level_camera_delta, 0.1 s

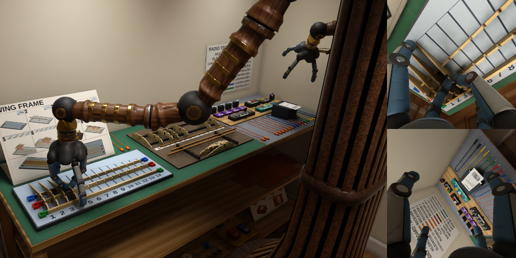R 609 391 1828, -2 77 64, -75 41 -51, 195, tips 0 -110 179, 109 0 179, 0 109 179, -109 0 179. L -405 672 988, -5 100 -3, 75 6 66, 0, tips 0 8 177, 116 0 177, 0 -9 178, -116 0 177. Base. Camera 1483, 2 40 92, 100 -5 0

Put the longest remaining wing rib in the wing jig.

R500500500t500500500i500500500m500500500r500500500 L500498500500500500501t500473480i500500500m500543461r499500500 B500500500
